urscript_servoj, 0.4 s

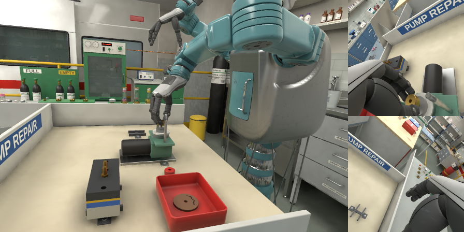R joints 129 21 -83 106 -96 96 -96, 465 -33 368, 0 0 -100, 100 0 0, 96, tips 15 -12 123, 21 106 124, 4 106 125. L joints 104 41 -105 120 58 -101 128, 487 226 120, 0 0 -100, -65 -76 0, 17, tips 16 -30 124, 24 -62 125, 7 -62 125. Torso joints 263. Base. Camera 535 834 284, -13 -96 -24, -99 12 6
servoj([2.2435, 0.3614, -1.4421, 1.8441, -1.6723, 1.6819, -1.6723]) # right
rq_move(0) # right
set_thumb([0.015, -0.012, 0.123]) # right
set_index([0.021, 0.106, 0.124]) # right
set_middle([0.004, 0.106, 0.125]) # right
servoj([1.8227, 0.7132, -1.8374, 2.0858, 1.0156, -1.7615, 2.2337]) # left
rq_move(210) # left
set_thumb([0.016, -0.030, 0.124]) # left
set_index([0.024, -0.062, 0.125]) # left
set_middle([0.007, -0.062, 0.125]) # left
set_torso([0.263])
set_base([0.000, 0.000, 0.0000])

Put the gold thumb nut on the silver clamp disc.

servoj([1.8059, 0.7217, -1.8521, 2.0927, 0.9793, -1.7330, 2.2140]) # left
rq_move(250) # left
set_thumb([0.017, -0.042, 0.121]) # left
set_index([0.023, -0.056, 0.123]) # left
set_middle([0.006, -0.056, 0.123]) # left
set_base([0.000, 0.000, -0.0003])
